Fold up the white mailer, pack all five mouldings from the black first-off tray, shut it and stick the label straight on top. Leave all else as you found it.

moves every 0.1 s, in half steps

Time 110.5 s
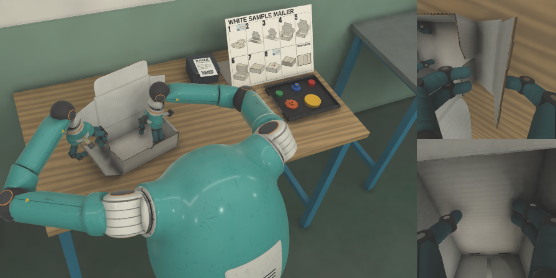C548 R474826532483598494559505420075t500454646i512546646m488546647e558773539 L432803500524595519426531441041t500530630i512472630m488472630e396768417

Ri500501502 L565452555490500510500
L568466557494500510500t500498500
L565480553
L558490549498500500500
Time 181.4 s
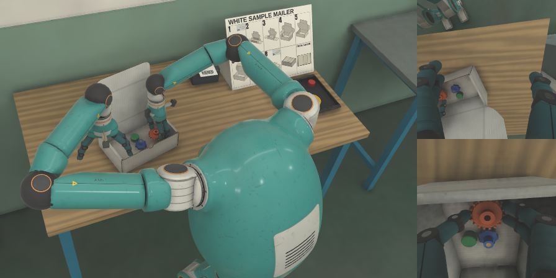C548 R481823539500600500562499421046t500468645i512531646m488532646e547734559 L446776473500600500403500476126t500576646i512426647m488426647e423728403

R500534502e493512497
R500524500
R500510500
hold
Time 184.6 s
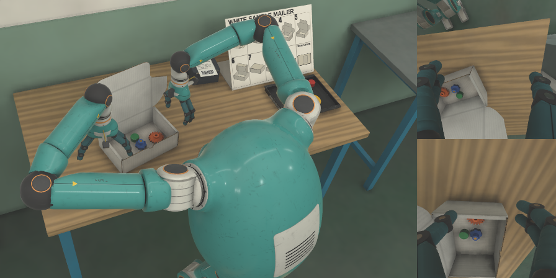C548 R502800546500600500571500429090t500446645i512553646m488553647e570719568 L446776473500600500403500476126t500576646i512426647m488426647e423729403

R597500542500486500500e602488518
R597498540500486500500e603492512
R599500541500486498500e604496506
R599502541498486498500
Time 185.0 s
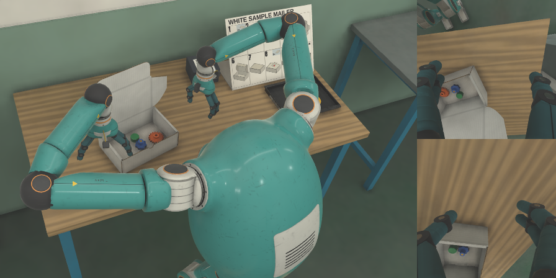C548 R524800555500600500578501437090t500446645i512553646m488553647e593717571 L446776473500600500403500476126t500576646i512426647m488426647e423729403

R597500540500486498500
R597500540500486500500
R599500540500486500500
R599500540500486498500
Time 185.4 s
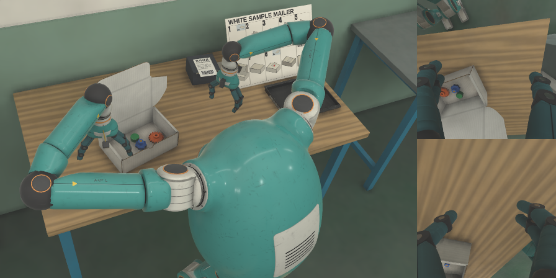C548 R546800564499600500584500446090t500446645i512553646m488553647e617718567 L446776473500600500403500476126t500576646i512426647m488426647e423729403

R597500538500486498500
R597500538500486500500
R597500540500486500500
R599500540500486500500
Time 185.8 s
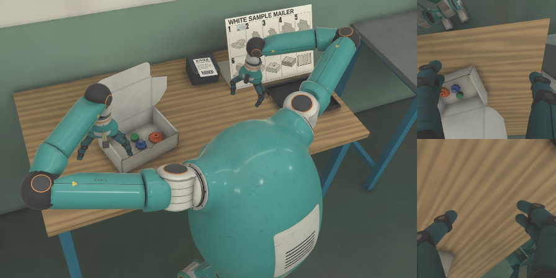C548 R567800573500600500590500456090t500446645i512553646m488553647e638719558 L446776473500600500403500476126t500576646i512426647m488426647e423729403

R599500540500486500500
R597500538502486500500
R597500538502486500500
R599500540500484500500
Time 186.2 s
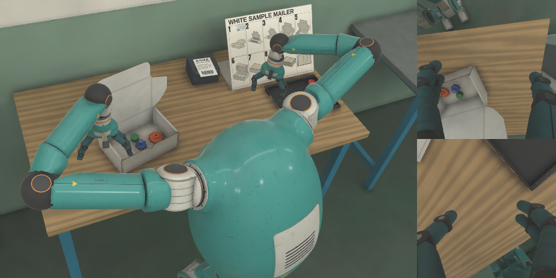C548 R589800581499600500594501465090t500446645i512553646m488553647e652719545 L446776473500600500403500476126t500576646i512426647m488426647e423729403

R599502540500484498500e539506454
R599502540500486498500e532508460
R597504540500486500500e527506465
R598506538502486500500
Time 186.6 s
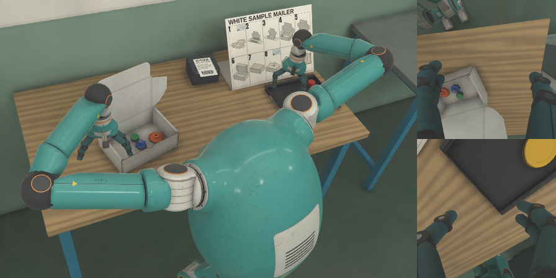C548 R612800590500600499597500476090t500446645i512553646m488553647e659721536 L446776473500600500403500476126t500576646i512426647m488426647e423728403

R597508540502486500500
R597514538500486500500
R595522538500488500500
R590534537502492500500
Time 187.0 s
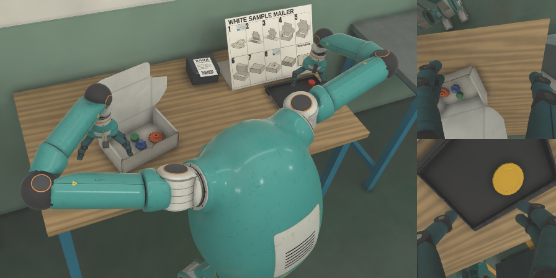C548 R633803598499600499599501486090t500446645i512553646m488553647e661720533 L446776473500600500403500476126t500576646i512426647m488426647e423728403

R572558527e490508519
R547574518e484510528
R523550511
R507516505
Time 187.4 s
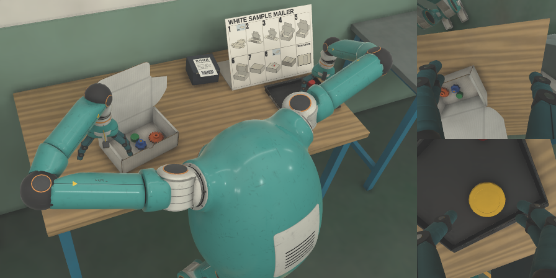C548 R644816603500600500599500488090t500446645i512553646m488553647e658722538 L446776473500600500403500476126t500576646i512426647m488426647e423729403

hold
R500500498
hold
hold
